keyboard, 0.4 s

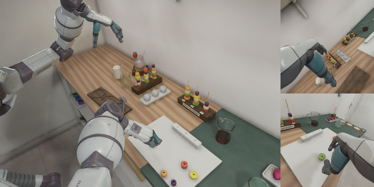R -40 698 554, 15 96 25, 86 0 -51, 25, tips 24 27 133, 25 89 135, 8 54 93. L -214 358 955, 0 100 0, -95 0 -32, 119, tips 21 14 152, 30 -130 154, 6 -130 154. Base. Camera 756, -7 60 80, 99 11 0

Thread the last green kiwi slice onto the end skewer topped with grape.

R> d12 f19 w10 e1
